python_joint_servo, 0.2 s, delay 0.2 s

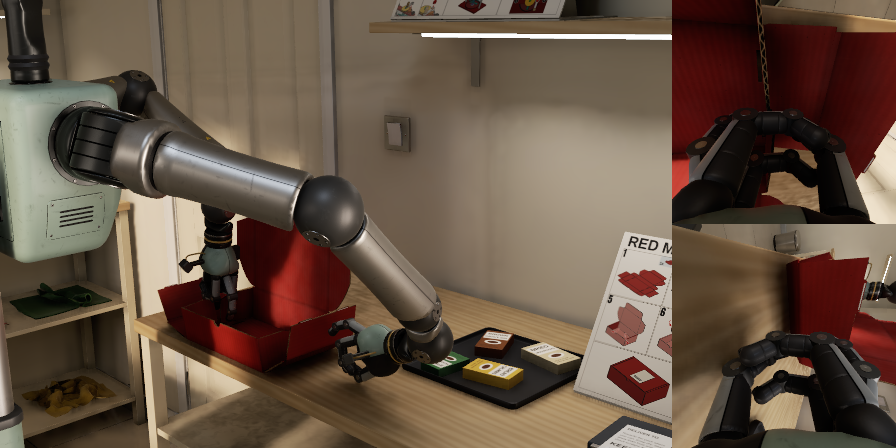R joints 69 63 -115 76 -15 63 33, 472 -287 45, -2 92 -39, 0 39 92, 32, tips 0 1 135, 23 -22 98, 0 51 147, -23 -22 98. L joints 97 18 -124 103 -67 -1 83, 471 133 47, 0 16 -99, 1 99 16, 32, tips 0 -1 135, 23 20 92, 0 -51 146, -23 24 92. Torso joints 846. Base. Camera -553 -1476 685, 63 74 -24, 75 -66 -3
right.servo_j([1.205, 1.099, -2.010, 1.330, -0.262, 1.107, 0.581])
right.gripper.move(0.032)
right.move_thumb(0.000, 0.001, 0.135)
right.move_index(0.023, -0.022, 0.098)
right.move_middle(0.000, 0.051, 0.147)
right.move_ring(-0.023, -0.022, 0.098)
left.servo_j([1.692, 0.310, -2.157, 1.790, -1.169, -0.025, 1.440])
left.gripper.move(0.032)
left.move_thumb(0.000, -0.001, 0.135)
left.move_index(0.023, 0.020, 0.092)
left.move_middle(0.000, -0.051, 0.146)
left.move_ring(-0.023, 0.024, 0.092)
torso.move(0.846)
base.move(0.000, 0.000, 0.000)

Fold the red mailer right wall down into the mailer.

right.servo_j([1.158, 1.088, -1.938, 1.423, -0.237, 1.014, 0.622])
right.move_ring(-0.023, -0.022, 0.097)
left.servo_j([1.691, 0.308, -2.158, 1.787, -1.171, -0.022, 1.439])
left.move_middle(0.000, -0.050, 0.146)
